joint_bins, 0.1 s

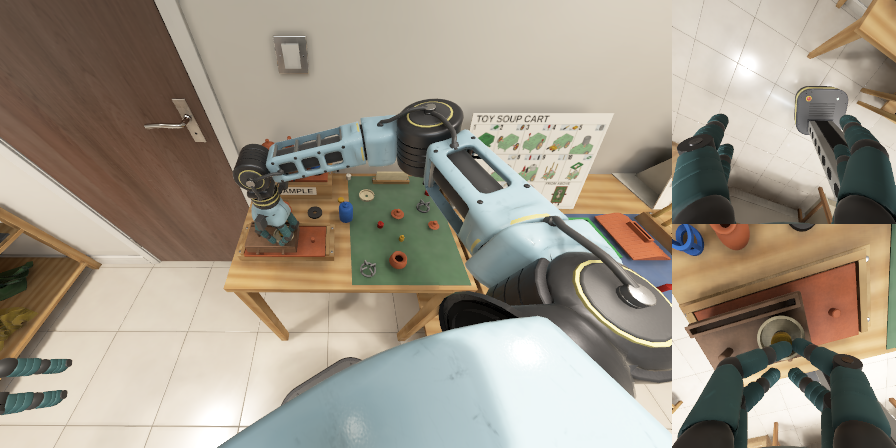R joints 92 22 -104 87 -87 78 18, 483 -63 102, -1 -1 -100, -69 -72 2, 0, tips 18 0 124, 19 16 131, -19 12 131, -19 -12 131. L joints 142 99 -118 139 -76 110 -45, 290 331 259, 0 0 -100, 0 -100 0, 112, tips 19 66 131, 19 -66 131, -19 -66 131, -19 66 131. Torso joints 703. Base. Head -28 53. Camera 114 -34 594, 54 -29 -79, -47 -88 0

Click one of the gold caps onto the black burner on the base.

130 128 127 128 129 128 128 52 128 125 128 128 128 128 128 128 128 128 128 128 127 128 129 128 128 128 128 255 128 128 128 128 128 128 128 128 128 128 128 128 128 128 128 128 128 128
